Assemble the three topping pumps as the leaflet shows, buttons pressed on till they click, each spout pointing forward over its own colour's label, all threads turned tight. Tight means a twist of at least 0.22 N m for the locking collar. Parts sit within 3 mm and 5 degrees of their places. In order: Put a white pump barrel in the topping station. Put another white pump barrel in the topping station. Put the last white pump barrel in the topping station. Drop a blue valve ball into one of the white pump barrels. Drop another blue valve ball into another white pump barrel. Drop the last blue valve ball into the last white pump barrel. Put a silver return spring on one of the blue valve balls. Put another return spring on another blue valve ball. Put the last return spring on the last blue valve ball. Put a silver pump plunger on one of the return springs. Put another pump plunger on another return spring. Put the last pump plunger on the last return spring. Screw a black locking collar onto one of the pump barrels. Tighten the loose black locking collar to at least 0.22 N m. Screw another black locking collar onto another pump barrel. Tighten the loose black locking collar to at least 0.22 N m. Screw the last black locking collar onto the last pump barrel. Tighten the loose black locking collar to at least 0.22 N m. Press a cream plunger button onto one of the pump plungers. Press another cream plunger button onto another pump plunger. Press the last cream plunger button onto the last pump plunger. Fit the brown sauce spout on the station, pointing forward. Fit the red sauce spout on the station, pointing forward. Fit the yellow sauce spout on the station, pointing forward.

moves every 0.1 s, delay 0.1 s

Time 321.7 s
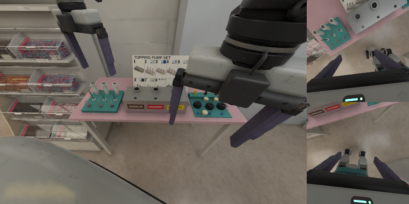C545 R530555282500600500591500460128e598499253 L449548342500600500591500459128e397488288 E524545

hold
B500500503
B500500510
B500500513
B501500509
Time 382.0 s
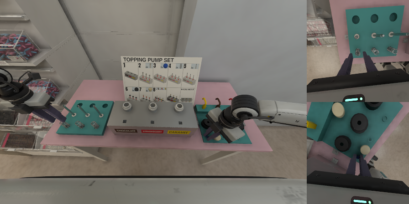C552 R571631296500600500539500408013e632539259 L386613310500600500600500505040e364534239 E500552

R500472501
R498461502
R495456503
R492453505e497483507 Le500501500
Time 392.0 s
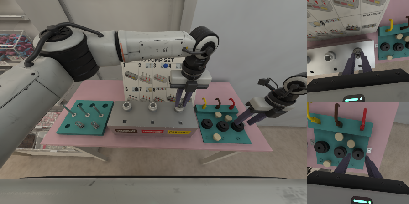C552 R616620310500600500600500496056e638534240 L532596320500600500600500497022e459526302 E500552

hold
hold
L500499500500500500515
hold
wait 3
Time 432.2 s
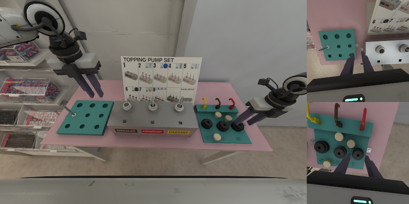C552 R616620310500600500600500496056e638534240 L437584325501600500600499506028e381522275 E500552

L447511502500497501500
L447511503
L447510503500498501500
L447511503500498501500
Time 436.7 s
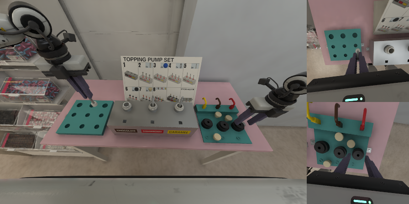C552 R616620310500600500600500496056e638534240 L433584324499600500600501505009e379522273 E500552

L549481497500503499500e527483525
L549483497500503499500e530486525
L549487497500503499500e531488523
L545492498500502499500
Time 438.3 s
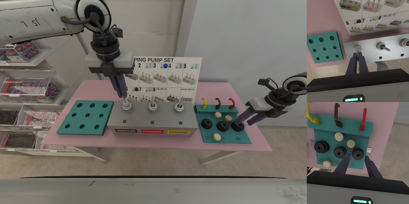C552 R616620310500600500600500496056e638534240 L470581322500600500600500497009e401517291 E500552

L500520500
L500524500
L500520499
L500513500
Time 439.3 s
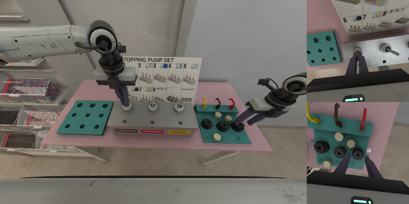C552 R616620310500600500600500496056e638534240 L470593322500600500600500497009e401522292 E500552

hold
hold
hold
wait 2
R500508501
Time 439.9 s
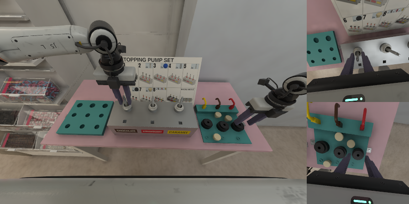C552 R616620310500600500600500496056e638534240 L470593322500600500600500497028e401522292 E500552

R500515501
R501516500
R501513500
R500508500
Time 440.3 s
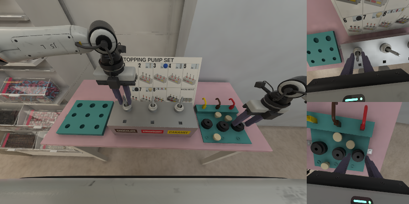C552 R616625310500600500600500496056e638535242 L470593322500600500600500497028e401522292 E500552

hold
hold
hold
hold
R500500500500499500479
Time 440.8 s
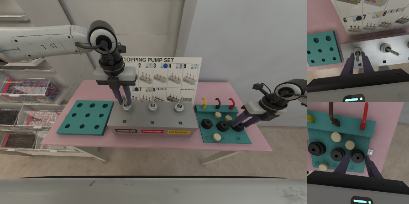C552 R616627310500600500600500496056e638535242 L470593322500600500600500497028e401522292 E500552

hold
hold
hold
hold
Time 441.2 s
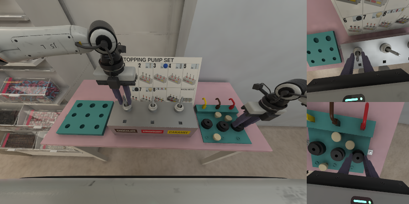C552 R616627310500600500600500497041e638535242 L470593322500600500600500497028e401522292 E500552

hold
R500500500500500500491
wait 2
R500486500 L500488500
R498472500 L500474500e500485497
R488464500500498500500 L499464500e501480496
R476462502500495500500 L498461500
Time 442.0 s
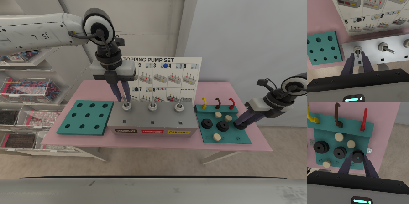C552 R615619310500600500600500497041e638535241 L470585322500600500600500497028e401519292 E500552

R466464504500493499500 L488467498
R458468504499493500500 L476477496
R454471503499493500500 L462488494
R453471503500493500500 L453496492
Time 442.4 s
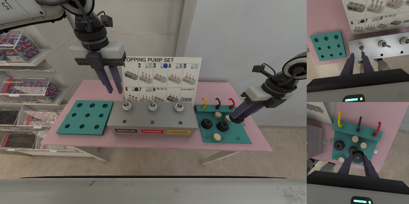C552 R599604311500600500600500507041e637532245 L462572321500600501600500497028e397514288 E500552

R453471504500493501500 L450500491
R454471504500493501500 L449502490e467508467
R454472504499493500500 L450503491e470509466
R453472504500493500500e480482534 L450502491e473510465
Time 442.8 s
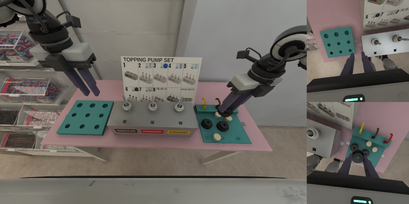C552 R579591313500600500598499518041e632528258 L440573317500600500600500497028e382517275 E500552

R453472504500493501500e477481533 L449502491
R454472504500493501500e475483532 L450503491
R453473504500493500500e471482532 L451506491
R452475504500493500500e467481531 L454509492
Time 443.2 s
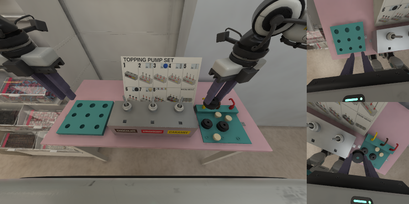C552 R558579315500600500596499529041e622521273 L418574313500600500600500497028e371522259 E500552

R450480504500493501500e464484530 L466513494
R448485505500493501500e462486528 L481515497
R447491505500493501500 L493510499
R446496505500493501500 L498503500500500500500
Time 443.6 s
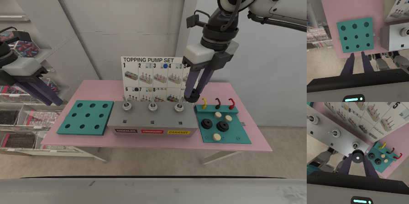C552 R536570317501600500592500539041e606513287 L406579311500600500600500497028e367527249 E500552

R446498504500493501500
R446498505501493500500 L500500500
R445499505501493500500e451494514
R445499504501493501500e450495510
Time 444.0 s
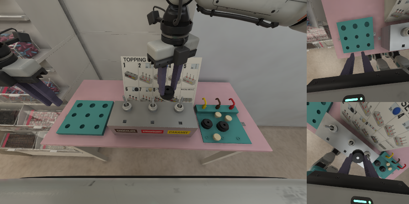C552 R512569319501600500587499549041e585511297 L406580311500600500600500497028e367527248 E500552

R446499504501493501500e450498507
R446499505501493501500e448500504
R446500505500493501500e447501500
R447502505500493501500
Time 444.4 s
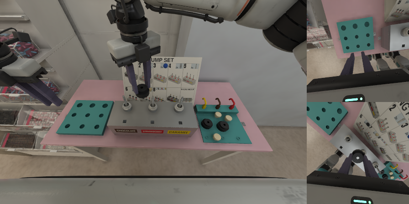C552 R488569321501600500582500558041e562509300 L406579311500600500600500497028e367527248 E500552

R455510505501493501500
R467518504501494501500
R483523503501496501500
R495524502
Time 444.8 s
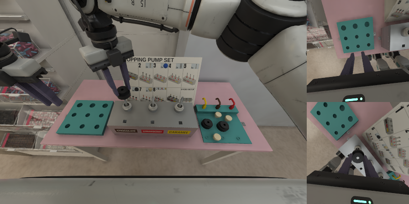C552 R470574322501600499576500565041e541512299 L406579311500600500600500497028e367527248 E500552

R500522502
R501518501
R501511500
R501505500
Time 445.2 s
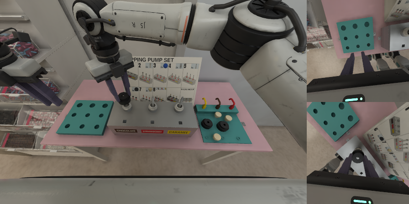C552 R470583322500600500575500566041e541517300 L406579311500600500600500497028e367527248 E500552

hold
hold
R500500500
hold
hold
R500500501
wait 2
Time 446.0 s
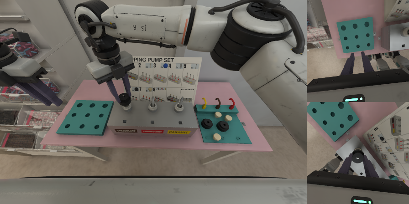C552 R470584323500600500576500566041e541518300 L406579311500600500600500497028e367527248 E500552

R500501500
R500503500
R500505500
R500504500
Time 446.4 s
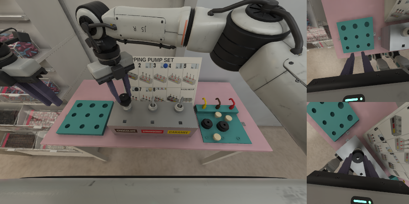C552 R470585323500600500575500566041e541518300 L406579311500600500600500497028e367527248 E500552

hold
hold
hold
R500510500
R500520501
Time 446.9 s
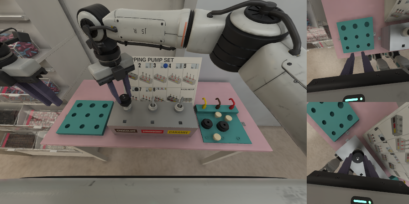C552 R470586323500600500576500566041e541519300 L406579311500600500600500497028e367527248 E500552

R500522501
R499517500
R500512499
R500509500
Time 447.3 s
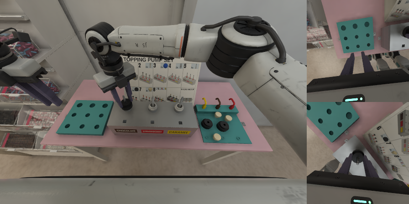C552 R470594323500600500575500566041e541523301 L406579311500600500600500497028e367527248 E500552

hold
hold
hold
R500502500500511500500
R500502500501529500500
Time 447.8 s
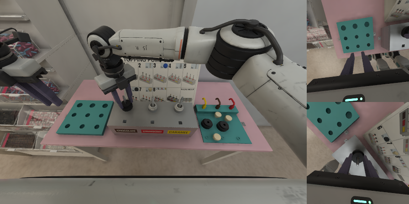C552 R470596323500600500576500566041e541524301 L406579311500600500600500497028e367527248 E500552

R500502500501541500500
R500502500500546500500
R500501500500546500500
R499501500500546500500
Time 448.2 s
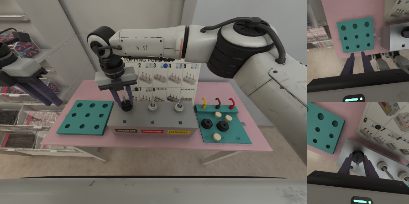C552 R470596323500600500599500517041e541523301 L406579311500600500600500497028e367527248 E500552

R499502500500546500500
R499502500500546500500
R499502500500546500500
R499502500500546500500
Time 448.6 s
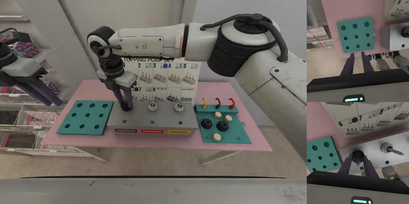C552 R470596323500600500586500450041e541522301 L406579311500600500600500497028e367527248 E500552

R499502500500546500500
R499502500500546500500
R499501501500546500500
R499502501501546500500
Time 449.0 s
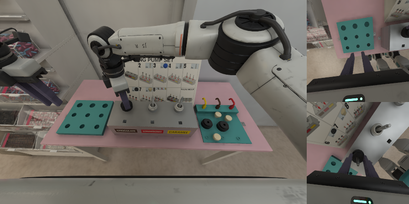C552 R470596323500600500534500406041e541520300 L406579311500600500600500497028e367527248 E500552

R499502501501546500500
R499502501501546500500
R499502501501546500500
R499502501501546500500
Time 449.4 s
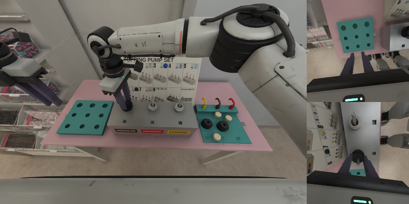C552 R470596323500600500466500406041e540519300 L406579311500600500600500497028e367527248 E500552

R499502501501546500500
R499502501501546500500
R499502502501546500500
R499502502501545500500
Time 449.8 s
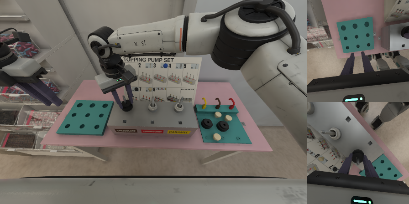C552 R470596323500600499413500450041e540517299 L406579311500600500600500497028e367527248 E500552

R499502502501545500500
R499502502501546500500
R499502502501546499500
R500502502501546499500
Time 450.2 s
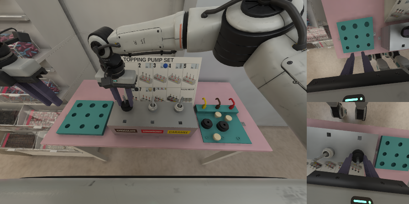C552 R470596323499600499401500516041e539515299 L406579311500600500600500497028e367527248 E500552

R500502502501546500500
R500502502501546500500
R500502501500546500500
R500502501500532500500
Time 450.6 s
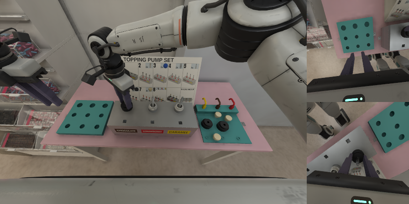C552 R470596323500600500435500576041e538512298 L406579311500600500600500497028e367527248 E500552

R500502501501513499500
hold
hold
R500500500500500500500
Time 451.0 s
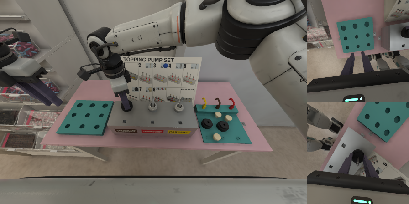C552 R470596323500600500459500591041e537510297 L406579311500600500600500497028e367527248 E500552

hold
hold
hold
R500500500500500500522
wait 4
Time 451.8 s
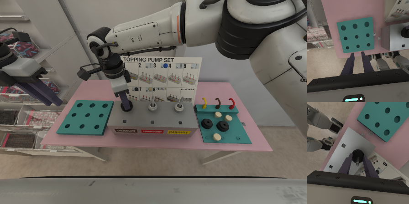C552 R470596322500600500459500591052e538510297 L406579311500600500600500497028e367527248 E500552

hold
R500500500500496500500
R500502501500477500500
R500503501500457500500
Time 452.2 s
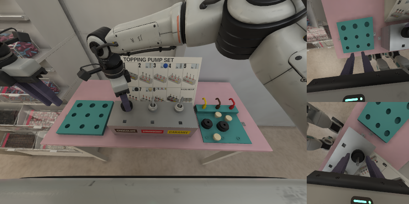C552 R470596323500600500453500588063e538510297 L406579311500600500600500497028e367527248 E500552

R500502500500448500500
R500501500500446500500
R500501500500446500500
R500501500500447500500
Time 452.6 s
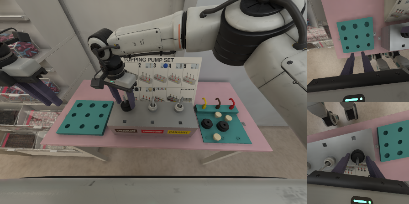C552 R470597323500600500404500529063e539514298 L406579311500600500600500497028e367527248 E500552

R501502500500447500500
R500501500500446500500
R500501500500446500500
R500501500500446499500
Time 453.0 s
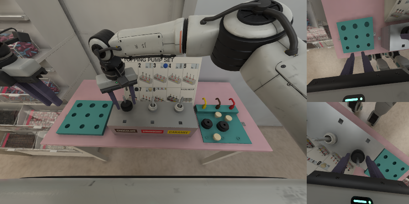C552 R470597323500600500413500450063e540518300 L406579311500600500600500497028e367527248 E500552

R500502500500446499500
R500501500500446500500
R500501500499446500500
R500501500499446500500
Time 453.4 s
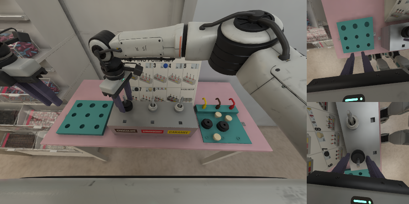C552 R470598323500600500477500403063e541521300 L406579311500600500600500497028e367527248 E500552

R500501500500446500500
R500501500500446500500
R500501500500447500500
R500501500500447500500
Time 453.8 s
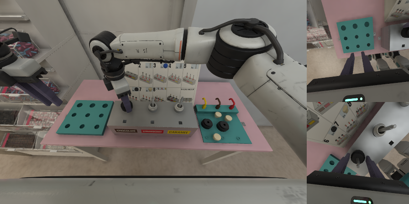C552 R470598323500600500556500417063e541524301 L406579311500600500600500497028e367527248 E500552

R500501500500446500500
R500502500500446499500
R500502500500446499500
R500501499500446500500
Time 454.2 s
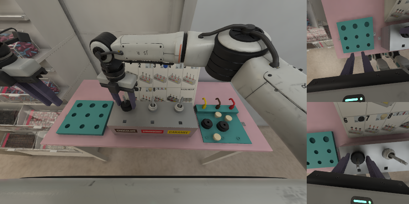C552 R470599323500600500599500484063e541526301 L406579311500600500600500497028e367527248 E500552

R500500500500446500500
R500501500500450500500
R500501500500469499500
R500500500500489499500
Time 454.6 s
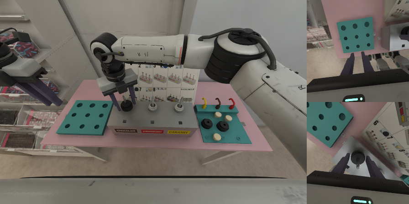C552 R470599323500600500583500556063e542527301 L406579311500600500600500497028e367527248 E500552

R500500500
hold
R500500500500501500481
hold
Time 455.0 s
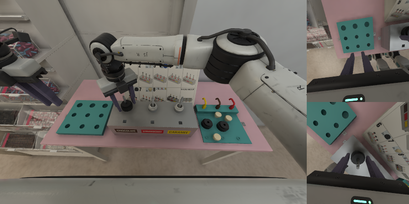C552 R470599323500600500581499559063e541527301 L406579311500600500600500497028e367527248 E500552

hold
hold
hold
R500500500
R500500500500503500500
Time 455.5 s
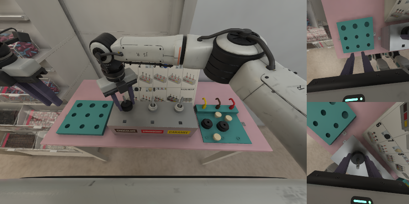C552 R470599323500600500581499559054e541527301 L406579311500600500600500497028e367527248 E500552

R500500500500522501500
R500500500500543501500e500494500
R500500500500553500500
R500500500500554501500
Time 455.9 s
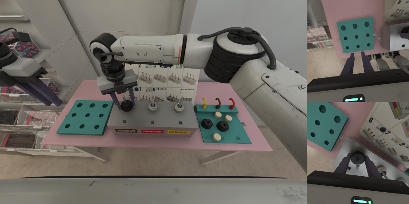C552 R470599323500600500596500529054e541526301 L406579311500600500600500497028e367527248 E500552

R500500500500554501500
R500500500501554500500
R500500500501554500500
R500500500501554501500
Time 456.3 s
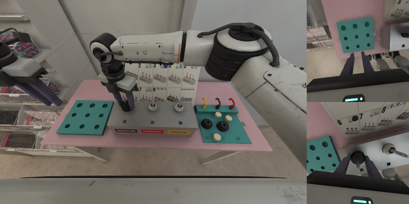C552 R470600323501600500586499450054e541525301 L406580311500600500600500497028e367527248 E500552

R500500500501554501500
R500500500501554500500
R500500500501554500500
R500500500501554500500
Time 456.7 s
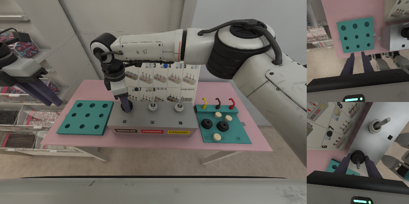C552 R470600323500600499522499402054e541524301 L406580311500600500600500497028e367527248 E500552

R500500500501554500500
R500500500501554500500
R500500500501554500500e497490498
R500500500501554499500
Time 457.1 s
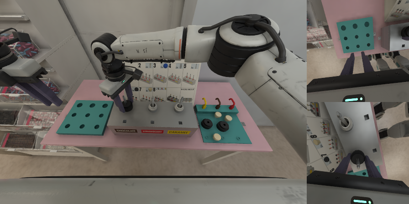C552 R470600323500600499443499418054e541522301 L406580311500600500600500497028e367527248 E500552

R500500500501554499500
R500500500501554499500
R500500500501554499500
R500500500501554499500
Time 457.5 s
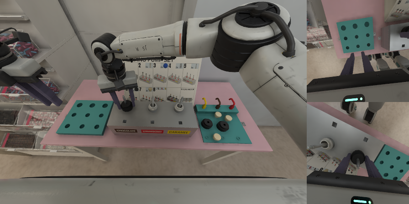C552 R470600322499600499401499485054e540518300 L406579311500600500600500497028e367527248 E500552

R500500500500554499500
R500500500500554499500
R500500500500554499500
R500500500500550499500
